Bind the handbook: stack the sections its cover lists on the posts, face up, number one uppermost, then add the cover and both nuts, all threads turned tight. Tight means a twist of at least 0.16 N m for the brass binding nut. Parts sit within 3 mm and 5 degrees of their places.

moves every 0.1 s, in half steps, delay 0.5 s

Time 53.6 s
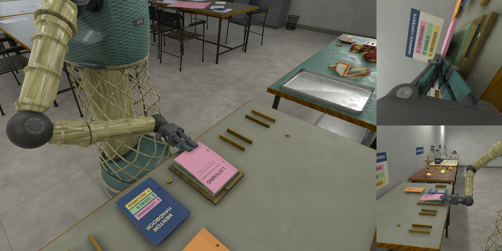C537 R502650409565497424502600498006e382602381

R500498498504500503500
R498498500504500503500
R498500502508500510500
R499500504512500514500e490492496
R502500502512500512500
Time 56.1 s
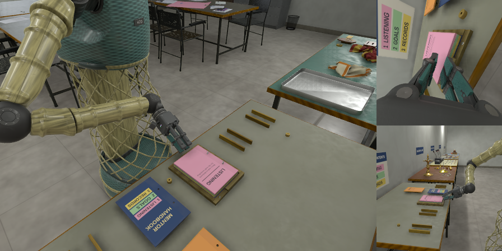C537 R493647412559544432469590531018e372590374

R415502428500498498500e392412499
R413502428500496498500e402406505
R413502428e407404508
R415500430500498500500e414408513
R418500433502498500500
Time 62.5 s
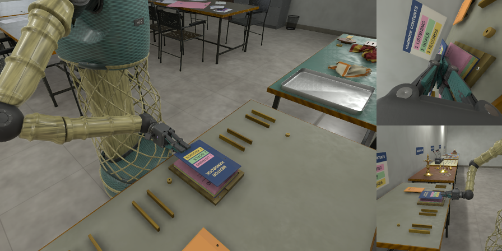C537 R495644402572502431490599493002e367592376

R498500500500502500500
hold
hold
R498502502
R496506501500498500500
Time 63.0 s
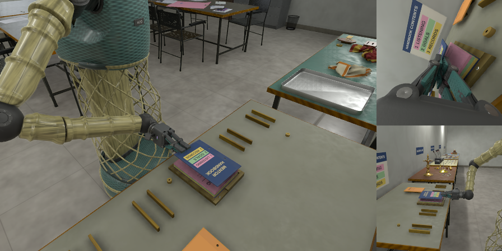C537 R495644402572502431490599493002e367591376

R496508499
R496508499
hold
R500502500
hold
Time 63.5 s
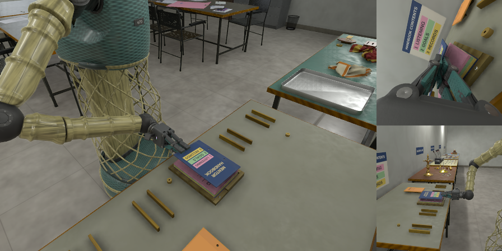C537 R494645402572502430490599493002e367592376

hold
hold
hold
R502498502
hold
hold
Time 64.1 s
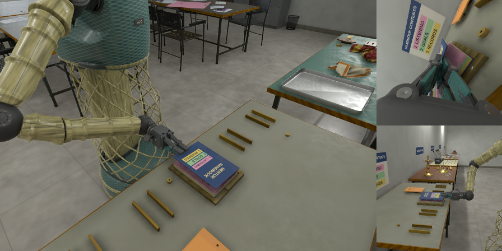C537 R493646402572502431490599493002e366592376

R502500500
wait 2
R500502502
R499504504500498502500
R500504502
R500502500
R500502502
R500502502
R502502502
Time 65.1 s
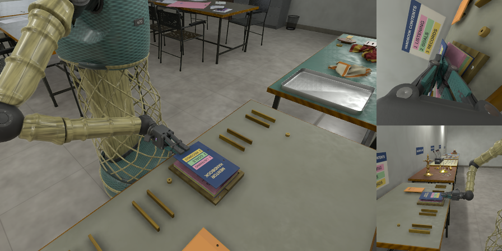C537 R494646402572502431490599493002e367592376

R502502500
hold
R500502498
hold
hold
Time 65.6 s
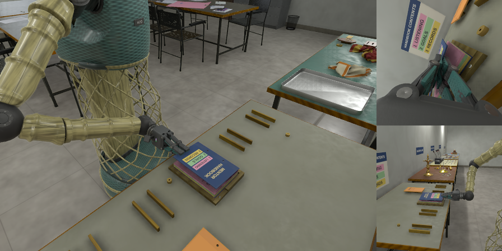C537 R494647402573503431489599493002e367592376

R500502502
R500504502
R500504502
R500502502
hold
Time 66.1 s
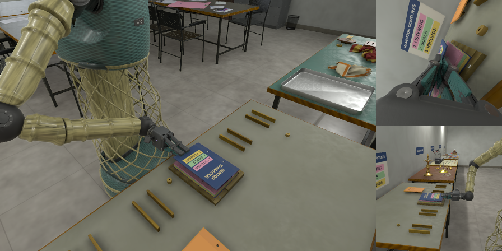C537 R494648402573503431489599493002e367592376

hold
R500502500505500497500
R500504500509502494500
R500506502516502493500
R500506502518502491508
R498502502513500494500
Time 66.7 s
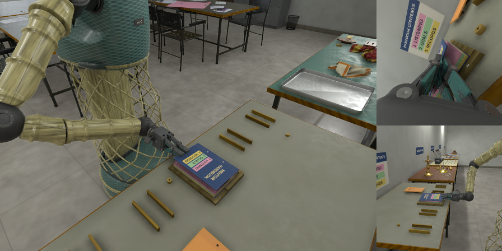C537 R494649402573503431489599493002e367592376

R498496500506500501510
R496492501503500505509e488496500
R494496501505500507500
R487496502508500510500
R481494503510500512500
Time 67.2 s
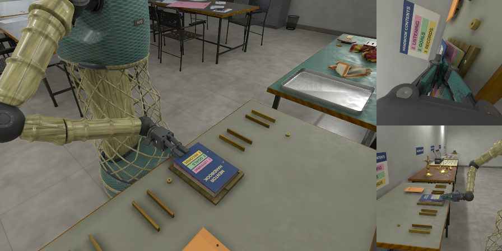C537 R494650402572506431496600504002e366592377

R479496504514500513500
R479496506516500515500
R479492504519500520500
R481488505521500522500
R482476509517498519500
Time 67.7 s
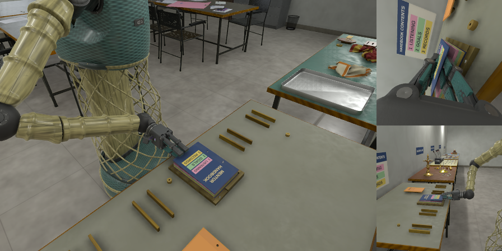C537 R492648402572513432491599509016e364590376

R484466511512496514503
R487466506507492516500
R490476498505488519507
R496488489504482523500
R499498484504476525505e471452493
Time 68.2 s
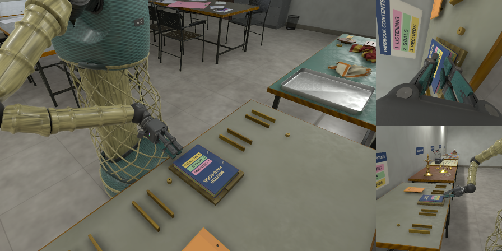C537 R486647404568534435476594524015e359582373

R500502480504472525500
R500502478501472527504
R500502478501472527500
R502502478501472527500
R500500478501472527500
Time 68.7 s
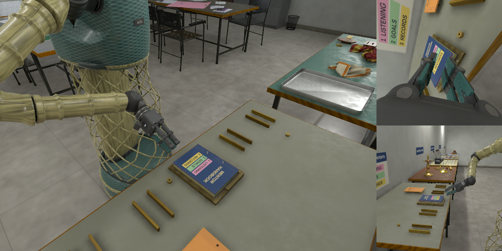C537 R483640404567550445458586527024e354570369

R500500480503472529500
R500502478503472529500
R500502480501472527500
R500502480501474527500
R500502478501474527500
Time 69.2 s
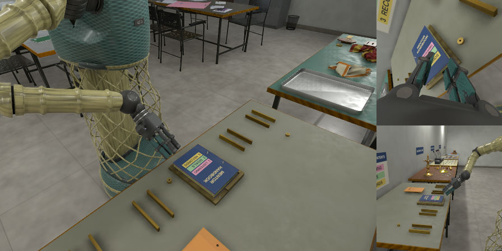C537 R483641398563569464430571512034e348555367

R500502480501472529500
R500502480501472529500e519496493
R500502480503472529500e524496492
R500502480503472529500
R502500478501472527500
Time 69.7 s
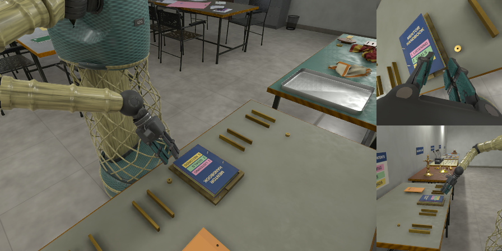C537 R483642392553582479415553495034e348549366

R500502480501472527500
R498502479501474529500
R500502478501474529500
R501502480501474527500
R499500482500474524500
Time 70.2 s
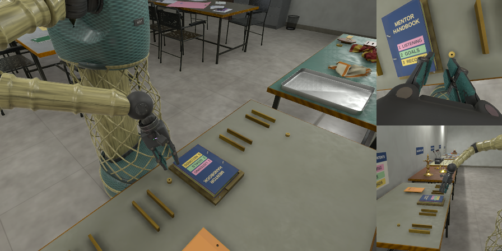C537 R483642386534594492409530473034e354547364

R498500486499480518500
R499500492500488512500
R500500498e510508500
hold
hold
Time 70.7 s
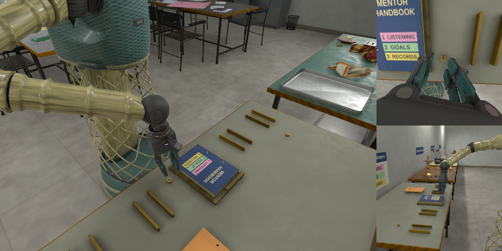C537 R483643381510599499414509450034e365546361

R502498500
R500498500
hold
R500510502
R500528502500500502500
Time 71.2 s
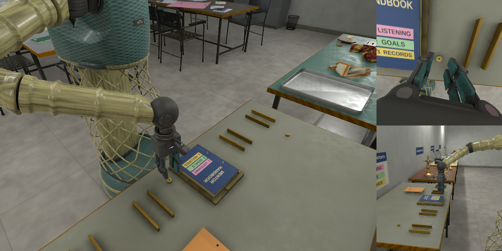C537 R482644378501600500419501441034e370546360

R500542502
R502546500502500500500
R502542500502500500500
R500534502
R500526502
R500516502
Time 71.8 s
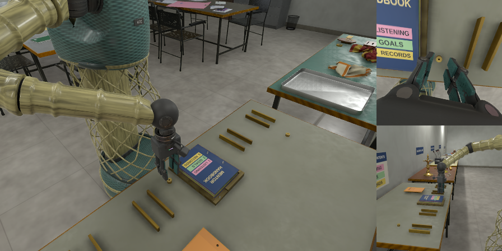C537 R482646378500600500419500441034e371547360

R500506502
hold
R502500500500500500466
R502500500
hold
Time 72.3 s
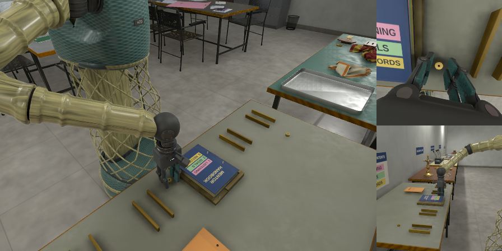C537 R482657378500600501419500442034e374550360

hold
hold
hold
hold
hold
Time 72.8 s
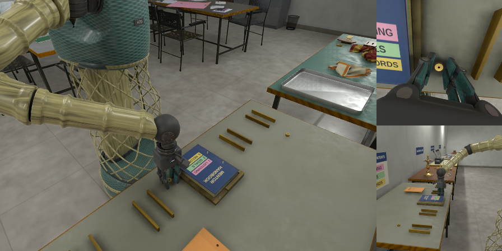C537 R482658378500600501419500442020e374551360

R502488502498494500500
R506474503498488500500e498496500
R517456505500480500500e502492498
R531446509502472500500e515490497
R554442514500468500500
R573448521500468502500
R589460524500468502500
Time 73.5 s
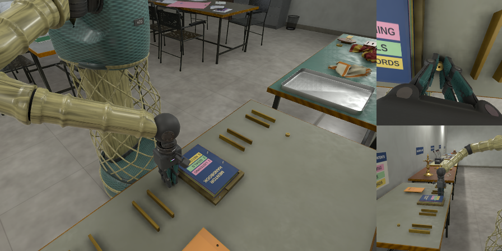C537 R483655379500600500422500438014e374550360

R597474525500466500500
R601486526498466498500e595510504
R601494528498468498500e598514509
R599500527500468500500e597514513
R595502525500468500500
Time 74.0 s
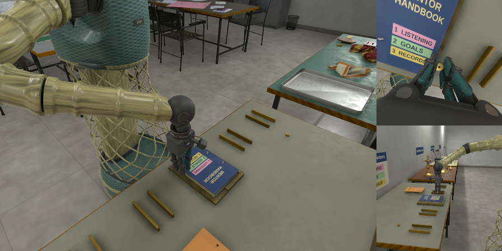C537 R496643382500600501440500420014e382548359

R581504522498468498500
R566506520498470498500
R542506514500478498500
R523506506500488498500
R510504502500494500500
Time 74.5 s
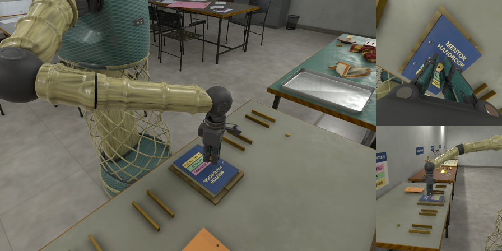C537 R523641389499600501467501406014e408550361

R502500502500498500500
hold
hold
R498500500
hold
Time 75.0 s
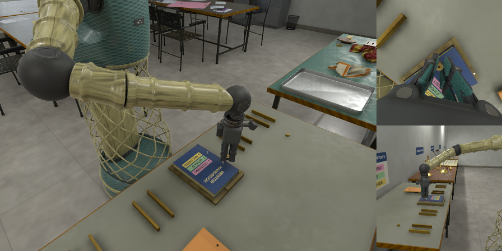C537 R536642392500600501486501401014e423551364

hold
R498500500
hold
hold
hold
R495504503
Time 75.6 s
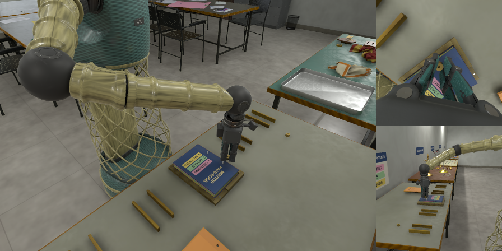C537 R536642392500600501487501401014e423551364

R491510505
R487516504
R485518503
R489516502
R496512501
R500508500
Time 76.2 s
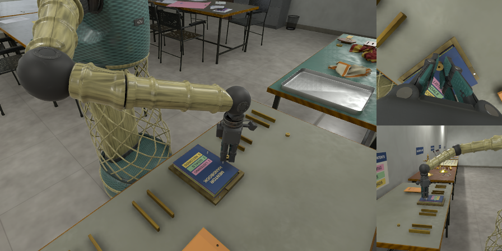C537 R535643392500600501487501401014e423551364

R500508500500506500500
R500506500500542500500e498514502
R500502500500580500500
R500502500500598500500e496514501
R500502500500602502500
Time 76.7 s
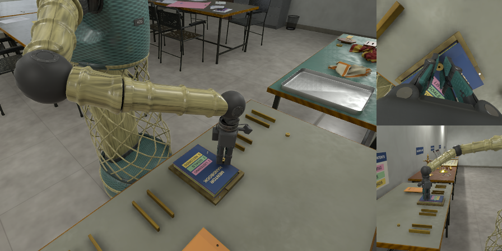C537 R532647393500600501487501401014e421553364

R500502500500604502500e495518503
R500502500500602500500
R498502500500602500500e495518503
R500502500500602502500
R500502500500602500500
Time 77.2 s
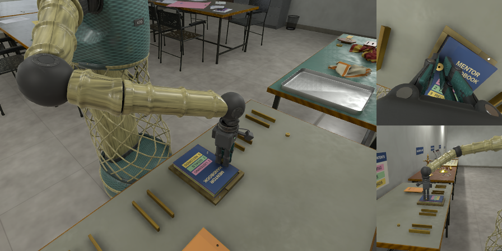C537 R532648393500600501442501419014e421555364

R500502500500602500500e495518503
R500502500500602500500
R500502500500602500500
R500502502500602500500e495516503
R500502502500604500500
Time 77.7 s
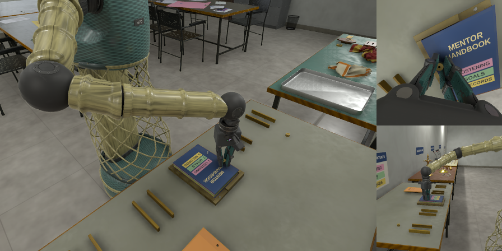C537 R532648393500600500400500500014e420559365

R500502502502602500500e493522505
R500502502502604500500
R500502502500606500500e495520505
R500502502502606500500
R500502502502606500500e495520505
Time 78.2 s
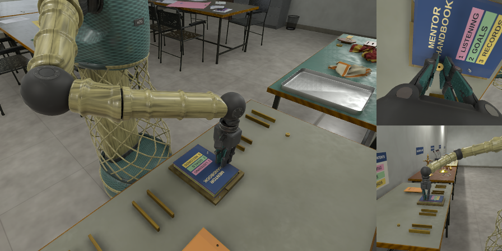C537 R532648393500600500442500582014e419563366

R500502502500608500500
R500502502500608500500e495520505
R500502502502606500500
R500502502502606500500e495524507
R500502502500606502500
